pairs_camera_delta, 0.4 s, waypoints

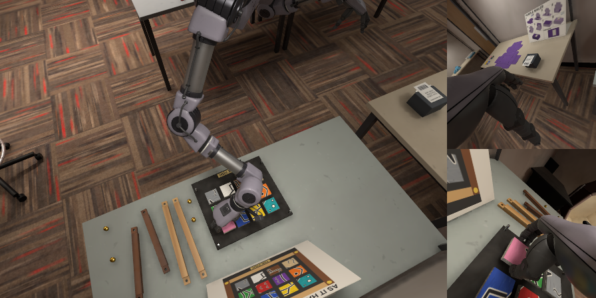R 12 288 949, 5 49 87, -89 42 -18, 47, tips 15 15 124, 23 77 125, 5 76 125, -12 43 56, -28 40 51. L 562 -543 1104, 4 49 87, -98 -16 14, 96, tips 15 12 123, 26 -105 124, 5 -106 125, -16 -106 122, -40 -102 103. Base. Camera 1031, -5 -49 -87

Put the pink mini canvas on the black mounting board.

R: position x=-5 y=+7 z=+8 rotation rx=+0.3 ry=+0.8 rz=+2.4 grip=-15 thumb thumb_x=+1 thumb_y=+18 thumb_z=-3 index index_x=-1 index_y=-9 index_z=-1 middle middle_x=+0 middle_y=-10 middle_z=-2 ring ring_x=+0 ring_y=-1 ring_z=+0 little little_x=+0 little_y=-1 little_z=+0 | L: position x=+0 y=+0 z=+0 rotation rx=+0.1 ry=+0.3 rz=+0.4 thumb thumb_x=+0 thumb_y=+0 thumb_z=+0 index index_x=+0 index_y=+0 index_z=+0 middle middle_x=+0 middle_y=+0 middle_z=+0 | base forward=+0 left=+0 turn_left=+0.0
